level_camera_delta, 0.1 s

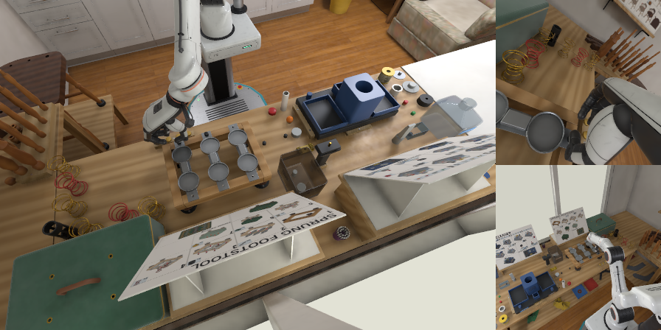R -294 686 454, 2 100 1, -99 2 -14, 13, tips 25 42 157, 25 91 157, 9 62 105, -14 57 94, -30 56 84. Base. Camera 798, -2 89 46, 100 2 0

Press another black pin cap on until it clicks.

R517488504500505502501t501499500i500500500m500500500l500500500 B500500500
